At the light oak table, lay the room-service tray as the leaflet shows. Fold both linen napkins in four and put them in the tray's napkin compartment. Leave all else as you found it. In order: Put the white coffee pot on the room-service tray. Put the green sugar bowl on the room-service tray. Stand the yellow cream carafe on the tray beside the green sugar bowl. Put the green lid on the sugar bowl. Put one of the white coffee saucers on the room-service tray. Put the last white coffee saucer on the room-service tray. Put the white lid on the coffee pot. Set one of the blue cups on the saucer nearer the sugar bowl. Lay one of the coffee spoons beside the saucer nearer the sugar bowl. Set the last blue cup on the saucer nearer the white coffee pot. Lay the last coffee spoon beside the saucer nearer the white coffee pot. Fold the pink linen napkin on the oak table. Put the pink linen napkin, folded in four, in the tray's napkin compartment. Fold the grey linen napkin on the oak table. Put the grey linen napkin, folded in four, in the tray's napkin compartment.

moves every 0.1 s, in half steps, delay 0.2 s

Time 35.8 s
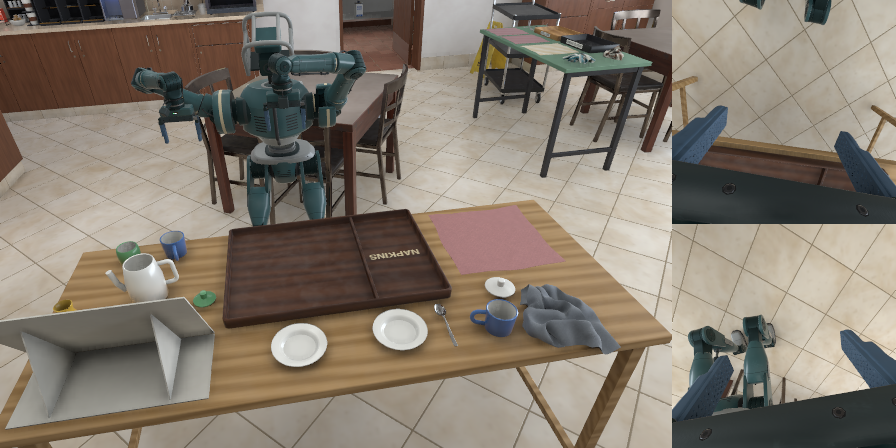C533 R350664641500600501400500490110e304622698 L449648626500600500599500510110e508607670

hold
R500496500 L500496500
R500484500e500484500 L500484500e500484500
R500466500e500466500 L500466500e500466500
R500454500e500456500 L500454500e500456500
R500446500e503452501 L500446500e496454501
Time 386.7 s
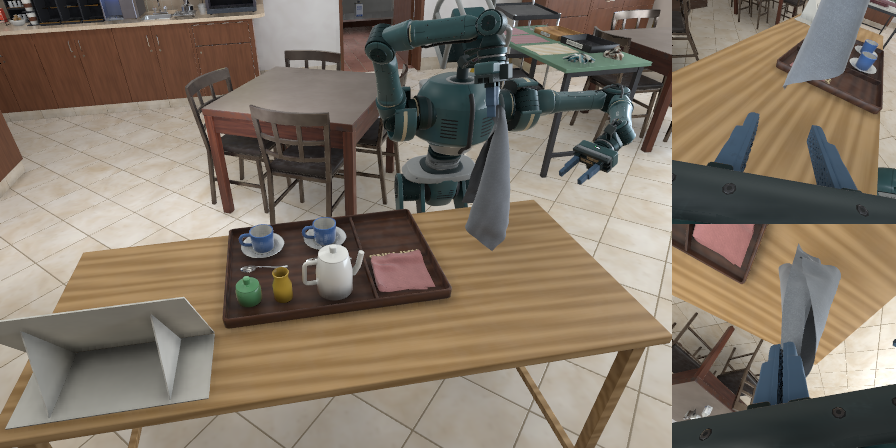C533 R593607528506595470564520574002e528571583 L662660544421540453449500586050e734636639

R502500495503528490500 L486512503498500507500
R502498495501528491500 L484512502496500506500
R503498497502528493500 L484510504496500506500
R503498497501528491500 L484510504496500506500
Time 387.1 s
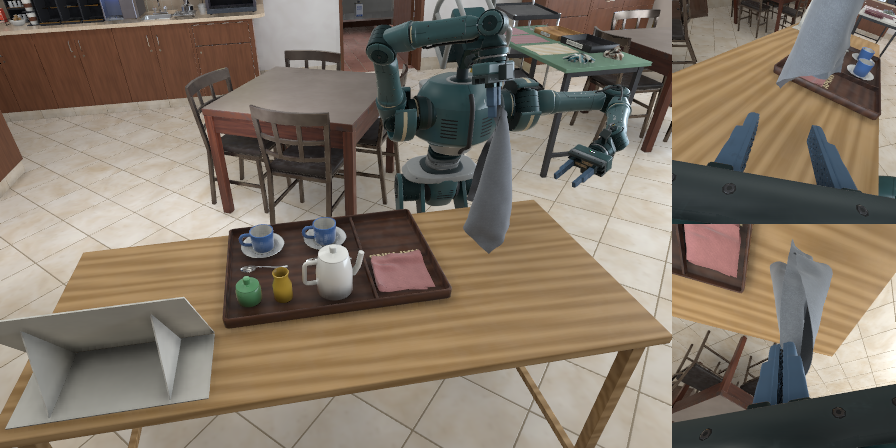C533 R594606527506595470580514558002e528572582 L659663544420535452448500585050e734637639

R502500495503528490500 L484510502496500506500
R502500495503528490500 L484510502496498506500
R502498495501528491500e505502496 L485508501498498505500
R503498497501528491500e500506489 L485508501498500505500
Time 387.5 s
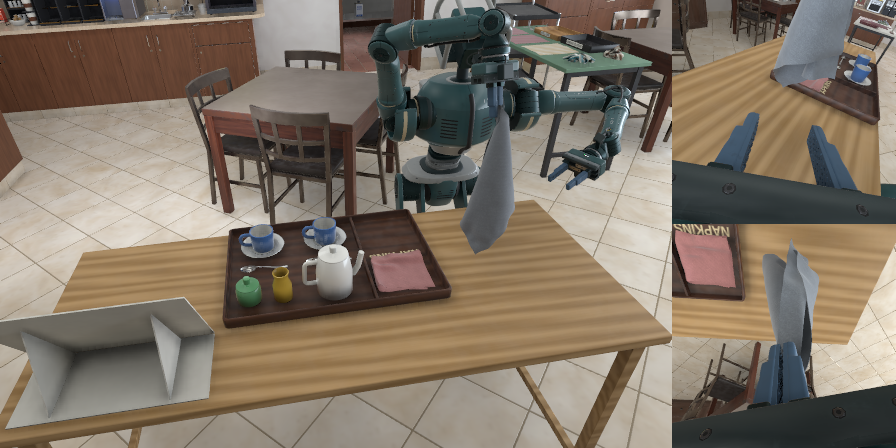C533 R594606526506595470591507540002e530571583 L655665545419530450448500585050e734637638

R503500497501528491500 L485508499496500506500
R502500495502528493500 L485510499
R503498497502526493500 L485508501498498505500
R503498497503526490500 L484506502496500506500
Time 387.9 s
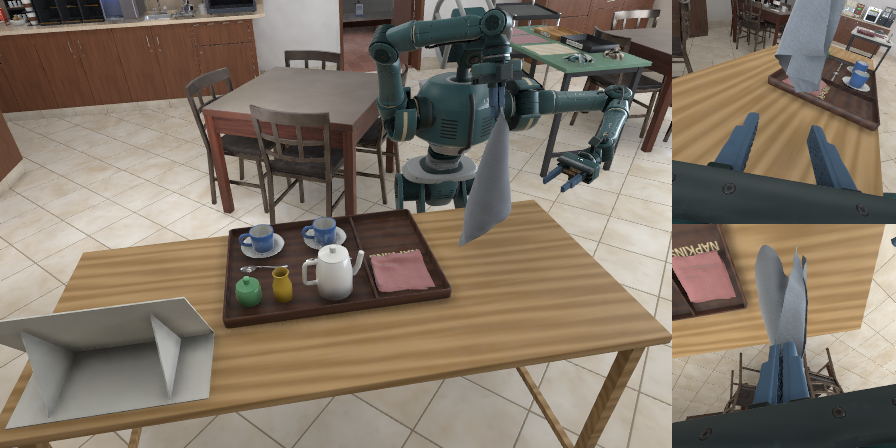C533 R595606525505595469598501520002e530572582 L652667545418525449447500585050e734636637

R502498495503528490500 L484508502496500506500
R502498495501528491500e503502497 L484508502498500505500
R503498497501528491500e498506490 L485506501498498505500
R500498496503528490500e498504494 L485506499497498503500e499510492
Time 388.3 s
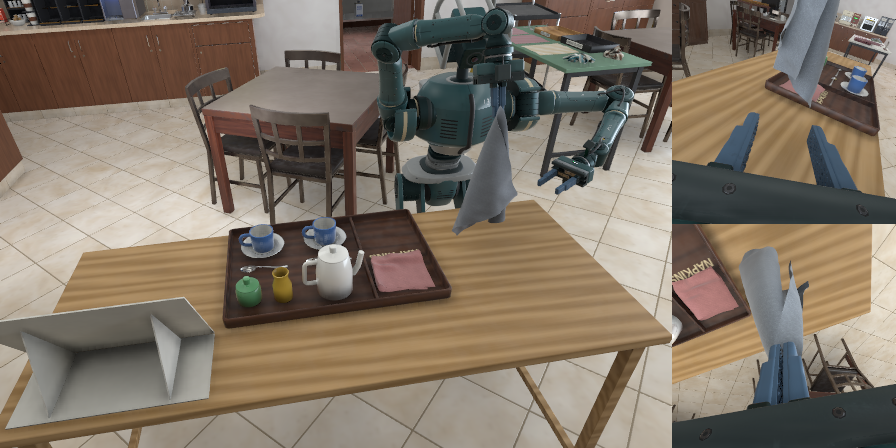C533 R595606524505595469600494499002e532571583 L648668545417521448447500585050e734636634

R500500496503528490500 L485508499497500503500
R503500497501528491500 L484508502498500505500
R505498496502526493500 L485504501
R503498497502524493500 L487506501499500503500
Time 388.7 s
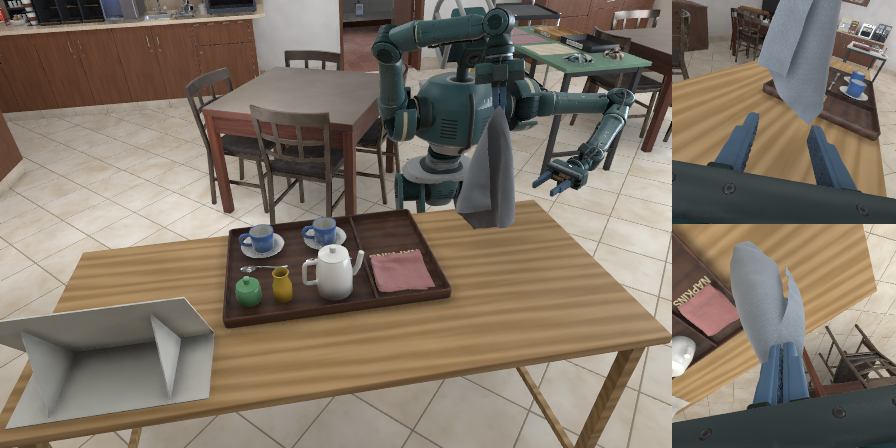C533 R596605523505595469597487478002e532571582 L645670545417517447447500585050e734638632

R501500497502518495500 L489504500497500503500
R499500498500512496500 L493502498
R500500500501506497500 L496500500
L498500501
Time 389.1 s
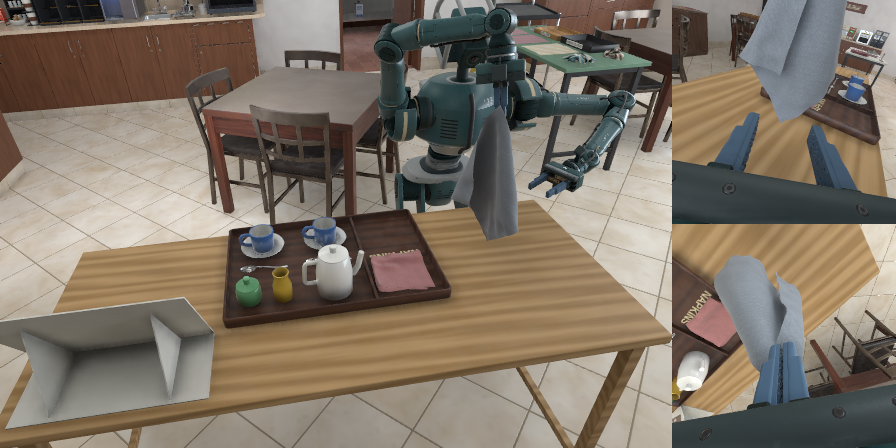C533 R596605522505595469592483463002e534571582 L642671545416514447446500584050e734639630

R502500499500500500500
hold
hold
hold
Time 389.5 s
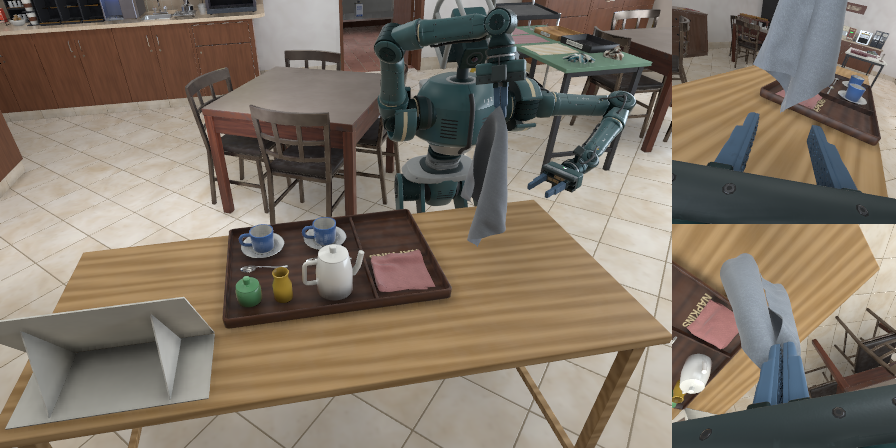C533 R596605522505595470591483462002e534571582 L642671545416514447446500584050e733639629

hold
hold
hold
hold
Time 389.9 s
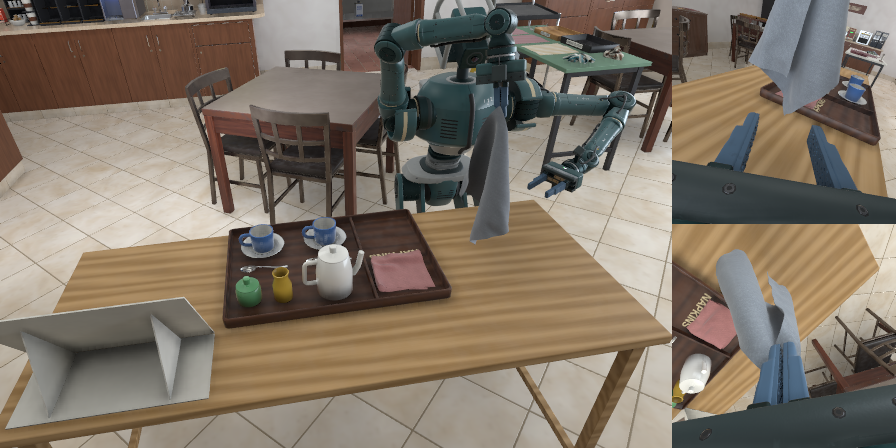C533 R596605522505595469591483462002e534571582 L642671545416514447446500584050e733639629

hold
hold
hold
hold
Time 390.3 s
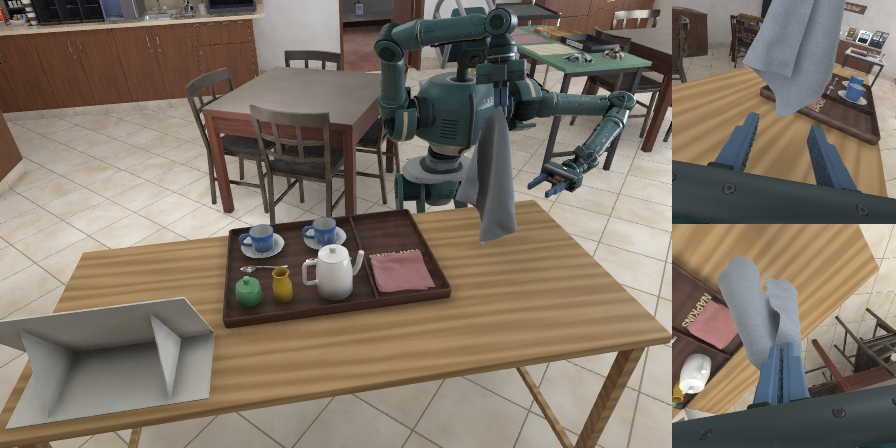C533 R596605522505595469591483462002e534571582 L642671545416514447446500584050e733639629

hold
hold
hold
hold
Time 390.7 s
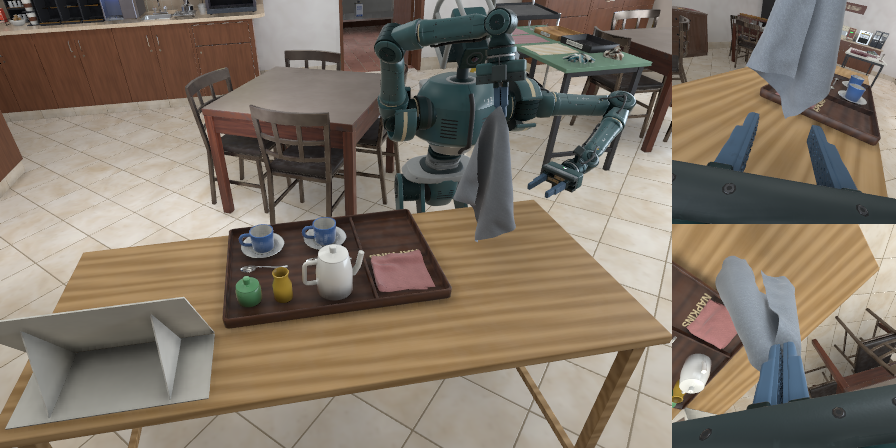C533 R596605522505595469591483462002e534571582 L642671545416514447446500584050e733639629

hold
hold
hold
hold
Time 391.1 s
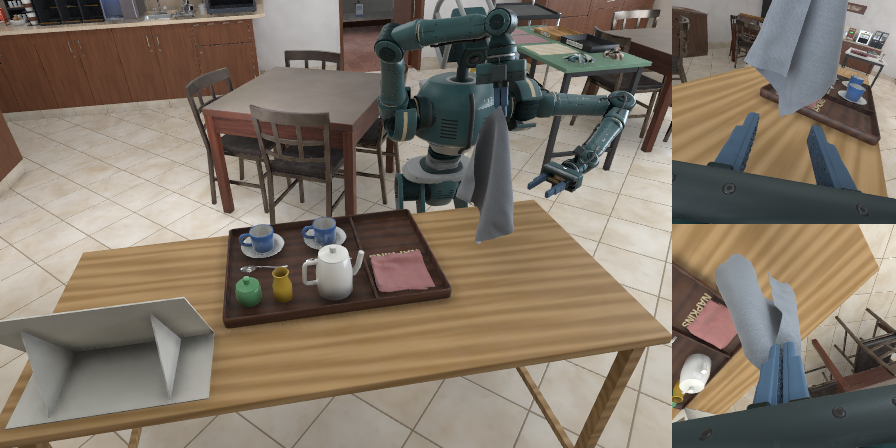C533 R596605522505595469591483462002e534571582 L642671545416514447446500584050e733639629

hold
hold
hold
hold
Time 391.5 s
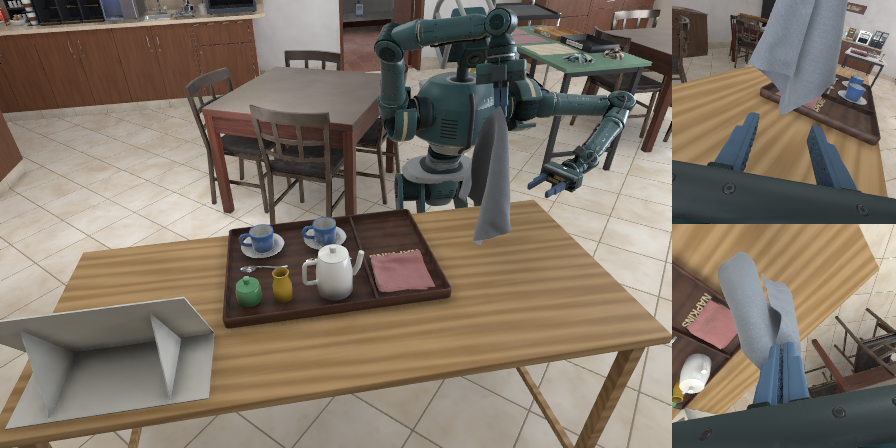C533 R596605522505595469591483462002e534571582 L642671545416514447446500584050e733639629

hold
hold
hold
hold
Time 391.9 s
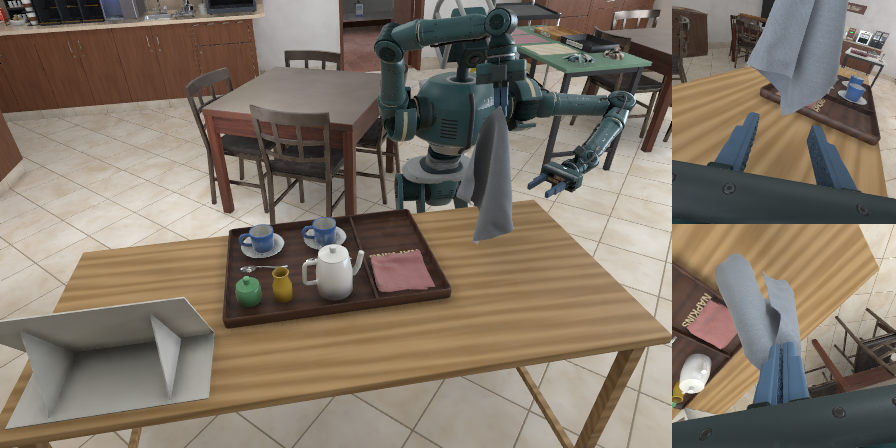C533 R596605522505595469591483462002e534571582 L642671545416514447446500584050e733639629

hold
hold
hold
hold
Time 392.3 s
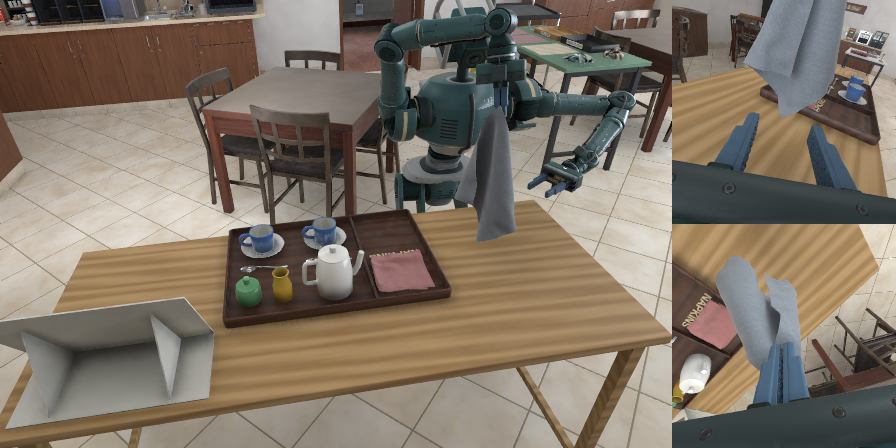C533 R596605522505595469591483462002e534571582 L642671545416514447446500584050e733639629

hold
hold
hold
hold
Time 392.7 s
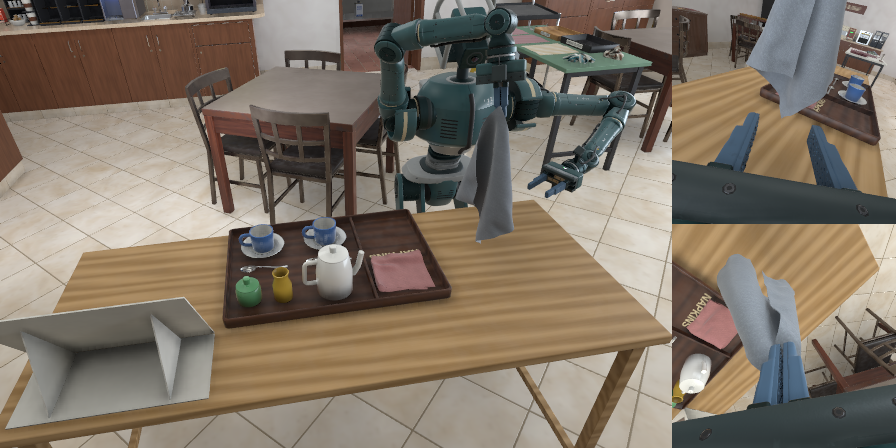C533 R596605522505595469591483462002e534571582 L642671545416514447446500584050e733639629

hold
hold
hold
hold
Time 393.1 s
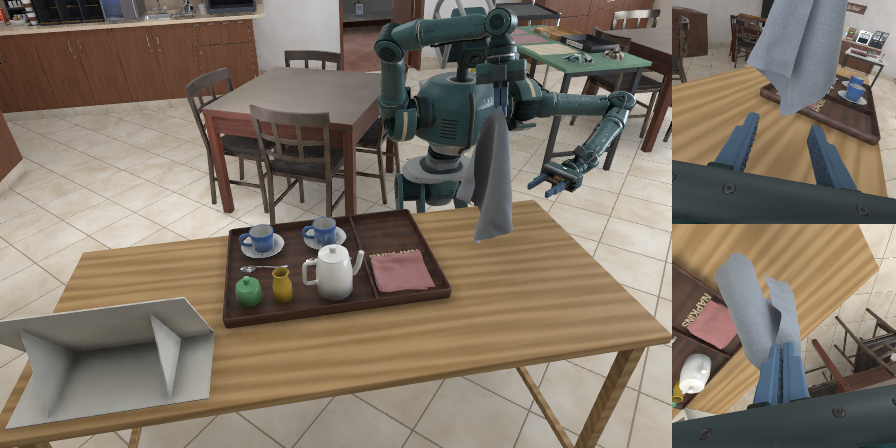C533 R596605522505595469591483462002e534571582 L642671545416514447446500584050e733639629

hold
hold
hold
hold
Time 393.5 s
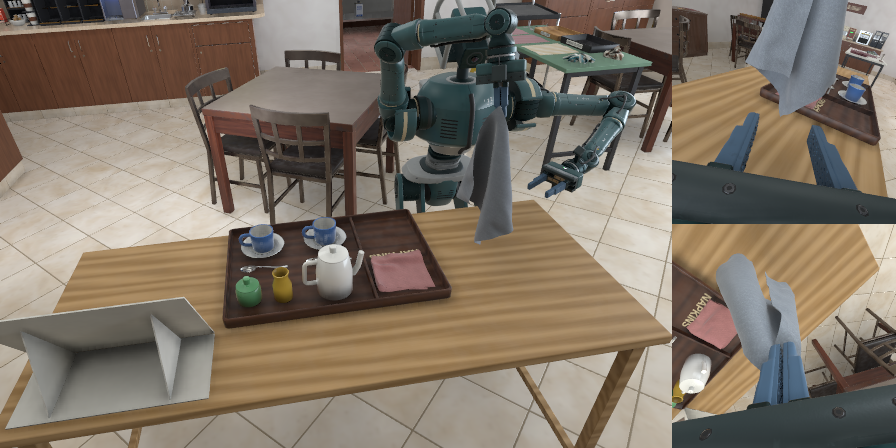C533 R596605522505595469591483462002e534571582 L642671545416514447446500584050e733639629

hold
hold
hold
hold
